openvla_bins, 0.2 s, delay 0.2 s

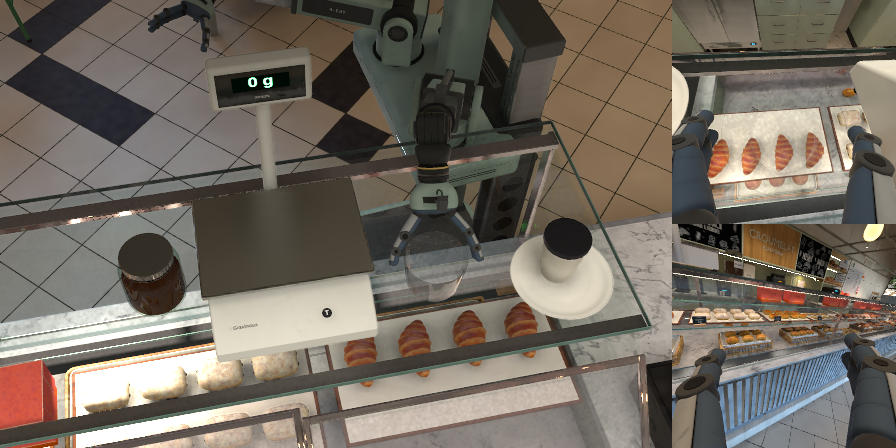R -410 -491 2195, -36 79 -50, -92 -40 3, 126, tips 0 -75 146, 12 74 147, -12 74 147. L 190 63 1610, 5 98 19, -100 6 -4, 126, tips 0 80 143, 12 -82 143, -12 -81 143. Camera 2711, 0 -60 -80

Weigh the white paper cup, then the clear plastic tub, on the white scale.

128 128 128 128 128 128 255 128 128 128 128 128 128 128 128 128 128 128 128 128 128 128 255 128 130 127 128 131 129 128 130 129
